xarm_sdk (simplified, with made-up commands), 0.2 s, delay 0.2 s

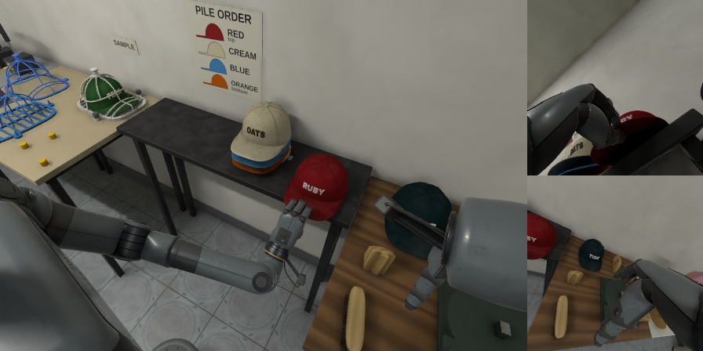R 456 -376 283, 0 1 -100, 97 -25 0, 96, tips 17 -13 122, 29 106 123, 6 107 125, -18 107 121. L 623 -81 44, 98 17 -9, -10 4 -99, 0, tips 14 -24 125, 23 -37 108, 6 -39 106, -12 -36 102. Base. Camera 156 -299 656, 55 45 -70, 64 -77 1
right.set_servo_cartesian([455.5, -376.2, 283.4, -179.8, -0.4, 75.5])
right.set_gripper_position(850)
right.move_thumb(16.9, -12.7, 121.9)
right.move_index(29.1, 106.0, 123.5)
right.move_middle(5.6, 107.0, 124.6)
right.move_ring(-18.0, 106.8, 121.1)
left.set_servo_cartesian([623.3, -80.6, 44.4, -95.3, 3.1, -80.2])
left.set_gripper_position(0)
left.move_thumb(14.3, -24.1, 124.9)
left.move_index(23.0, -37.4, 108.2)
left.move_middle(5.6, -38.6, 105.7)
left.move_ring(-12.0, -35.7, 101.7)
base.move(0.0, 0.0, 0.0)

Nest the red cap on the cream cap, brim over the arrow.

right.set_servo_cartesian([455.2, -375.9, 283.7, -179.8, -0.4, 75.5])
left.set_servo_cartesian([623.0, -80.5, 110.1, -95.1, 3.1, -80.2])
left.move_thumb(15.1, -45.4, 119.7)
left.move_index(22.1, -30.2, 101.6)
left.move_middle(5.6, -33.8, 101.9)
left.move_ring(-12.1, -34.2, 100.7)
base.move(0.1, 0.0, 0.0)
